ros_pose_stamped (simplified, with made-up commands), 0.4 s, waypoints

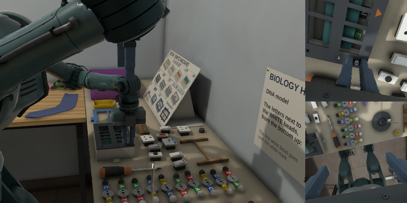R 349 -50 389, 0 0 -100, 0 -100 0, 110. L 396 184 64, -1 0 -100, 100 2 -1, 15. Base. Camera 244 -726 562, 24 91 -35, 97 -24 4
right_pose: {position: {x: 0.3491, y: -0.0505, z: 0.3886}, orientation: {x: -1.000, y: 0.000, z: 0.000, w: 0.000}}
right_gripper: {position: 0.1100}
left_pose: {position: {x: 0.3964, y: 0.1837, z: 0.0642}, orientation: {x: -0.700, y: -0.714, z: 0.001, w: 0.003}}
left_gripper: {position: 0.0148}
base: {forward: 0.0000, left: 0.0000, turn_left: 0.000}

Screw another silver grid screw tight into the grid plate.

right_pose: {position: {x: 0.3490, y: -0.0504, z: 0.3886}, orientation: {x: -1.000, y: 0.000, z: 0.000, w: 0.000}}
left_pose: {position: {x: 0.3957, y: 0.1842, z: 0.0639}, orientation: {x: -0.628, y: -0.778, z: 0.003, w: 0.001}}
base: {forward: 0.0002, left: 0.0002, turn_left: 0.000}
